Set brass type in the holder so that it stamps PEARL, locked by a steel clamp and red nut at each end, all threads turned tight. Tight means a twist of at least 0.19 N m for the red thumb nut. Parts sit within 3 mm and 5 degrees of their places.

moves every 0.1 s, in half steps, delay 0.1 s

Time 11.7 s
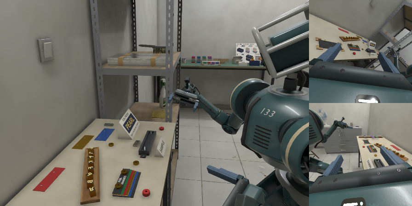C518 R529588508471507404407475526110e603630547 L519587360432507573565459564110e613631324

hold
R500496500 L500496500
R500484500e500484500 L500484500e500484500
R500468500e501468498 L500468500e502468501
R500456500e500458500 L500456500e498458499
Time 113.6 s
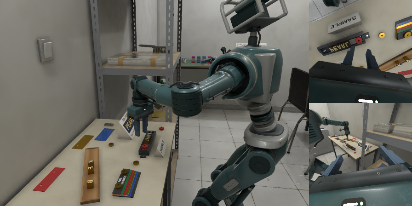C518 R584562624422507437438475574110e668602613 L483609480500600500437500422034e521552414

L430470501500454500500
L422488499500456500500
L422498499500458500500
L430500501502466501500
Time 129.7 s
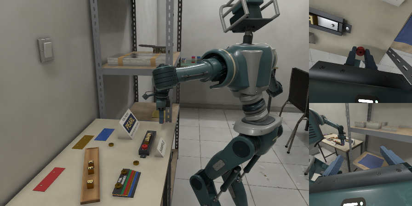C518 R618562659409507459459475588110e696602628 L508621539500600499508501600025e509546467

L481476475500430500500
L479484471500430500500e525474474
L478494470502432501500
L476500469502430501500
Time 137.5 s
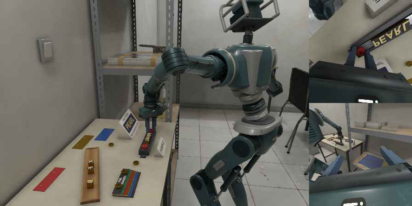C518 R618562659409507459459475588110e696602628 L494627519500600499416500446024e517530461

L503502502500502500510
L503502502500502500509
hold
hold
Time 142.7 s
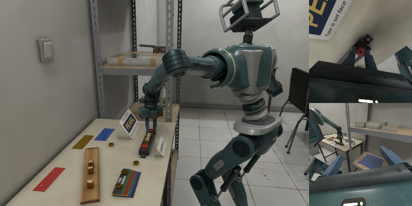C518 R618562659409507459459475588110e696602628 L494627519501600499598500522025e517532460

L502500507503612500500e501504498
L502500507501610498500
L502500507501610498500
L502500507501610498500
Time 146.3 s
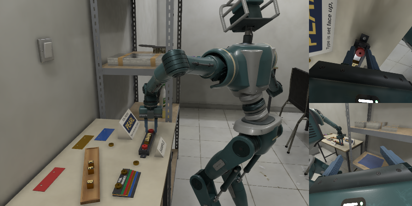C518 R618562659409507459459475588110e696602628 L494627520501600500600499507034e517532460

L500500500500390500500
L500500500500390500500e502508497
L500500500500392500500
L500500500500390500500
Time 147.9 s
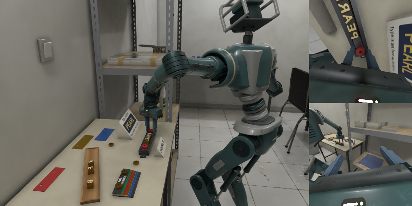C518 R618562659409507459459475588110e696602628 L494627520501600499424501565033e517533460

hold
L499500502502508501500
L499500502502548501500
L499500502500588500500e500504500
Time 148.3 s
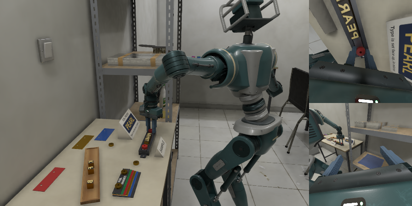C518 R618562659409507459459475588110e696602628 L494627520501600499425501566025e517533460

L499500502502606501500
L499500502502610501500
L498500503500610500500
L498500503502610501500
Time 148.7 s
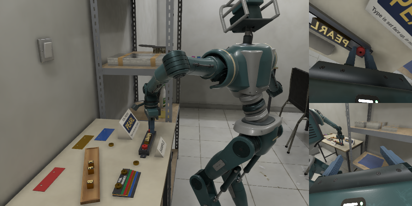C518 R618562659409507459459475588110e696603628 L495627519501600499489501599025e518533460

L498500503502612501500
L499500504502610501500e500504500
L498500506502608501500
L498500506502610501500
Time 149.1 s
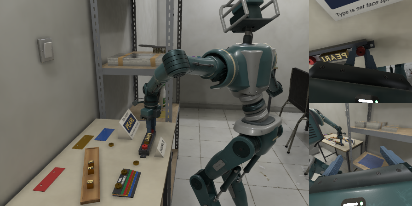C518 R618562659409507459459475588110e696602628 L495627519501600499566500575025e518532460

L499500507503612500500
L499500507501612498500
L501500506500610500500
L501500506502610501500
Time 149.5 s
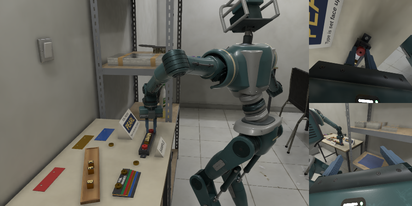C518 R618562659409507459459475588110e696603628 L494627519501600499600499501025e517532460

L502500507503610500500
L502500507503612500500e500504500
L503500505501612498500
L503500505501610498500
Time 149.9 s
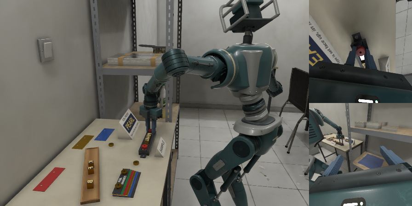C518 R618562659409507459459475588110e696602628 L494627519500600499567499426024e517532461

L503500505501610498500
L503500505501610498500
L503500505501610498500
L503500502501610498500
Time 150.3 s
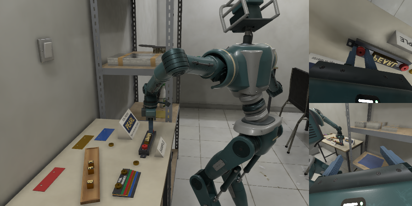C518 R618562659409507459459475588110e696602628 L494627519500600499490499400024e517531461

L503500502500610500500e499504502
L503500502500602500500
L503500502500562500500
L503500502498522499500
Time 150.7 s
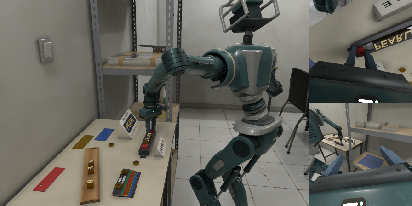C518 R618562659409507459459475588110e696602628 L494627519500600500421500439024e517531461

hold
hold
L503500502500500500510
L503500502500500500509
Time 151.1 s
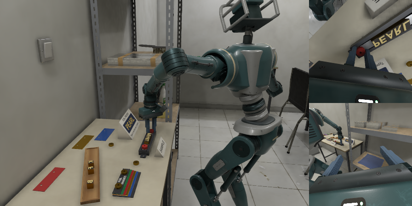C518 R618562659409507459459475588110e696602628 L494627519500600499416500447024e517531461

hold
hold
L498500499500492500500
L500500500500454500500
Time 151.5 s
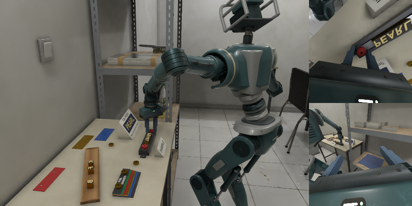C518 R618562659409507459459475588110e696602628 L494627520500600499415500447033e517531461

L500500500500412500500
L500500500500394500500
L500500500500392500500
L500500500500392500500
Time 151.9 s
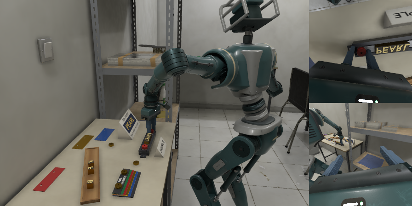C518 R618562659409507459459475588110e696602628 L494627520500600499457499410033e517531461

L500500500500390500500e503506492
L500500500500390500500
L500500500500392500500
L501500498500392500500
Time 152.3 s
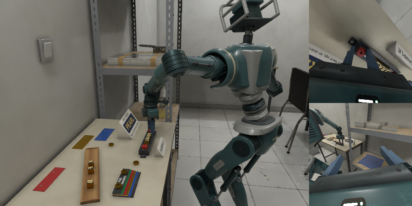C518 R618562659409507459459475588110e696602628 L494627520500600499537499407033e517532460

L500500500500390500500
L500500500500390500500
L500500500500392500500
L500500500502390501500
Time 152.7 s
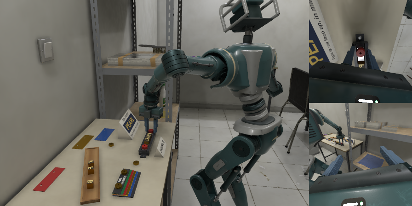C518 R618562659409507459459475588110e696602628 L494627520501600499594499465033e517532461

L500500500502390501500
L500500500500390500500e502506497
L500500500500392500500
L500500500500392500500
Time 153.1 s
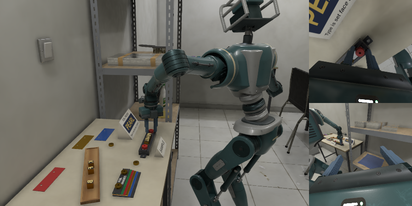C518 R618562659409507459459475588110e696602628 L494627520500600499588500547033e517532460

L500500500500390500500
L500500500500392500500
L500500500500392500500
L500500500500390500500
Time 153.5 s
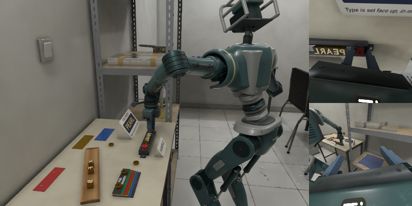C518 R618562659409507459459475588110e696602628 L494627520500600499525501597033e517533460

L500500500500390500500e502506494
L500500500500390500500
L500500500500400500500
L500500500500438500500
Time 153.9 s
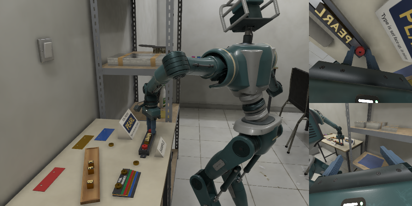C518 R618562659409507459459475588110e696602628 L494627520500600499445501583033e518534460

L500500500500478500500
hold
hold
L500500500500500500480
hold
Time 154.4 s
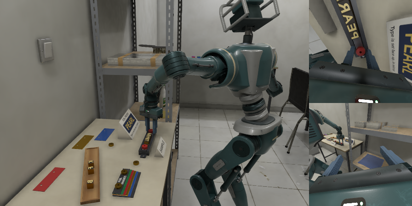C518 R618562659409507459459475588110e696602628 L494627520501600499424501565033e518534460

hold
hold
L499500502500508500500
L499500502500548500500
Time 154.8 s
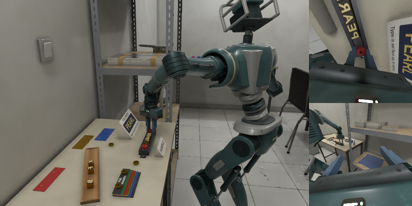C518 R618562659409507459459475588110e696602628 L494627520501600499424501565025e518534460

L499500502502588501500
L499500502500606500500
L499500502500610500500
L498500503502612501500
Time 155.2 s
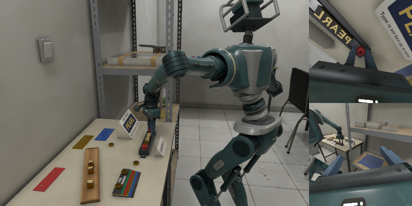C518 R618562659409507459459475588110e696602628 L495627519501600499468501595025e517533460

L498500503502612501500
L498500503500610500500e500504500
L499500504500610500500
L498500506503610500500
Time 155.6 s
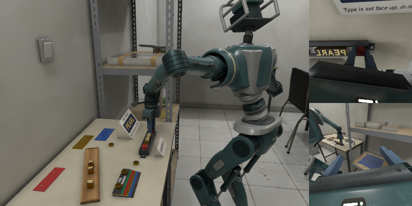C518 R618562659409507459459475588110e696602628 L495627519501600499550501587025e517533460

L498500506503612500500
L499500507503612500500
L499500507503610500500
L499500507501610498500
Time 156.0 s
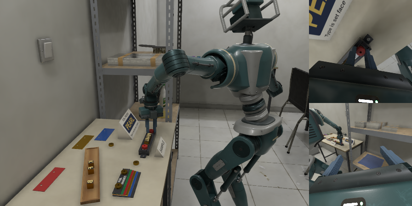C518 R618562659409507459459475588110e696602628 L494627519500600499598500521025e517532460

L502500507501612498500e498506499
L502500507503610500500
L502500507503610500500
L502500507501612498500
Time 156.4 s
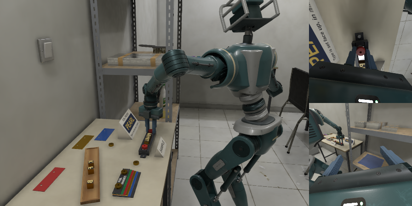C518 R618562659409507459459475588110e696602628 L494628519500600499582499442025e517532460

L505500507501612498500
L505500507501610498500
L503500505501610498500
L505500504501610498500
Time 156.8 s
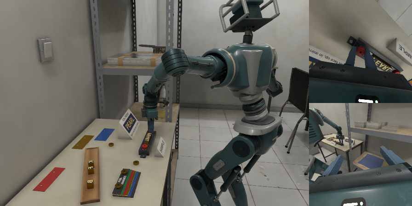C518 R618562659409507459459475588110e696602628 L494628519500600499511499401025e517531461

L505500504501610498500e501504498
L505500504498610499500
L505500504498604499500
L503500502501562498500
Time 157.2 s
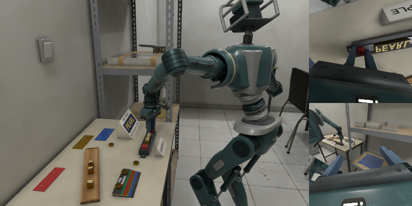C518 R618562659409507459459475588110e696602628 L494628519500600499434499425025e517531461

L503500502501524498500
hold
hold
L504500501500500500510
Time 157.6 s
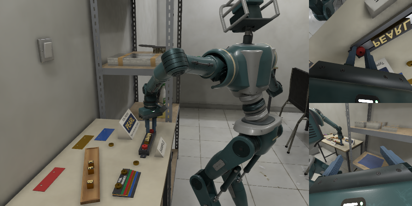C518 R618562659409507459459475588110e696602628 L494628520500600499415500447025e517531461

L504500501500500500509
hold
L500500500
L498500499501492498500
